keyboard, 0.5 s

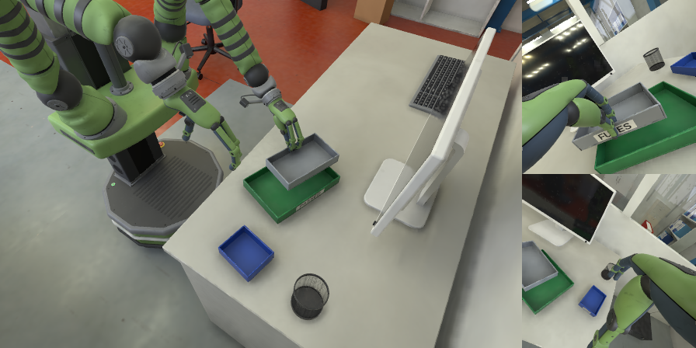R -115 503 467, 0 100 0, 83 0 -56, 118, tips 15 -28 141, 23 110 144, 6 110 144. L 95 735 693, 27 91 -32, -58 42 70, 1, tips 14 -31 146, 23 -46 144, 6 -49 144. Camera 1578, 0 79 62, 100 0 0

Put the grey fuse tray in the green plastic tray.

L> a17 f4 s21 x1
